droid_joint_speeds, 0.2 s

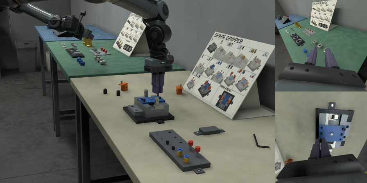R joints 99 33 -120 71 -69 15 25, 592 -303 86, 0 0 -100, -97 -24 0, 8. L joints 50 76 -78 124 18 -95 -108, 496 477 190, 57 73 -38, 66 -69 -32, 29. Torso joints 438. Base. Camera 91 -1489 455, 32 90 -28, 94 -33 2

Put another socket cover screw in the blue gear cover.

[-0.07, 0.02, 0.08, -0.02, -0.02, -0.08, 0.36, 1.00, 0.00, 0.00, 0.00, 0.00, 0.00, 0.00, 0.00, 0.69, 0.000, 0.000, 0.000, 0.00]
